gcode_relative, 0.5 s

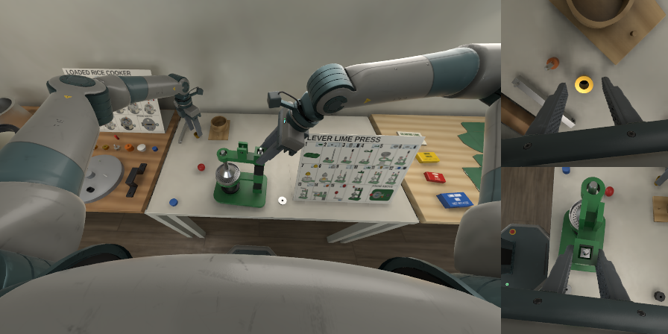R 438 -20 278, 4 45 -89, 100 -9 0, 36. L 752 321 49, -1 0 -100, -61 -79 0, 58. Base. Camera 127 2 702, 53 2 -85, 4 -100 0

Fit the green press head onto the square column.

T1 G91 G1 X-0.1 Y0.0 Z-5.5 A0.0 B0.0 C0.0 S25.4
T2 G91 G1 X-0.1 Y-0.3 Z-9.3 A0.0 B-0.1 C-0.3 S58.0
